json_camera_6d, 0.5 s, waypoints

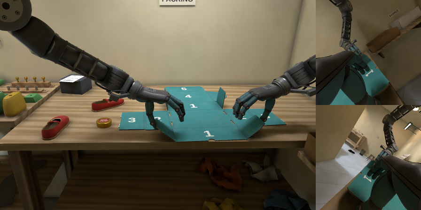R 310 47 797, -39 89 24, -89 -30 -36, 74, tips 15 2 124, 21 91 125, 4 91 125, -12 91 122. L 35 55 781, 41 86 30, -91 35 24, 74, tips 15 -2 124, 21 -91 126, 4 -91 125, -12 -91 122. Base. Camera 397, 0 -93 -37
{"right": {"position": [0.310, 0.047, 0.797], "rotation": [0.245, 0.354, -0.902, -0.886, -0.296, -0.357], "gripper": 0.074, "thumb": [0.015, 0.002, 0.124], "index": [0.021, 0.091, 0.125], "middle": [0.004, 0.091, 0.125], "ring": [-0.012, 0.091, 0.122]}, "left": {"position": [0.035, 0.055, 0.781], "rotation": [-0.100, 0.366, -0.925, -0.908, 0.346, 0.235], "gripper": 0.074, "thumb": [0.015, -0.002, 0.124], "index": [0.021, -0.091, 0.126], "middle": [0.004, -0.091, 0.125], "ring": [-0.012, -0.091, 0.122]}, "base": [0.000, 0.000, 0.000]}

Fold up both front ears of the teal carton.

{"right": {"position": [0.263, 0.021, 0.783], "rotation": [0.246, 0.356, -0.902, -0.810, -0.436, -0.393], "gripper": 0.072, "thumb": [0.015, 0.004, 0.124], "index": [0.021, 0.091, 0.125], "middle": [0.004, 0.090, 0.125], "ring": [-0.012, 0.091, 0.122]}, "left": {"position": [0.081, 0.025, 0.773], "rotation": [-0.101, 0.364, -0.926, -0.829, 0.484, 0.281], "gripper": 0.072, "thumb": [0.015, -0.004, 0.125], "index": [0.021, -0.091, 0.126], "middle": [0.004, -0.091, 0.125], "ring": [-0.012, -0.091, 0.122]}, "base": [0.000, 0.000, 0.000]}
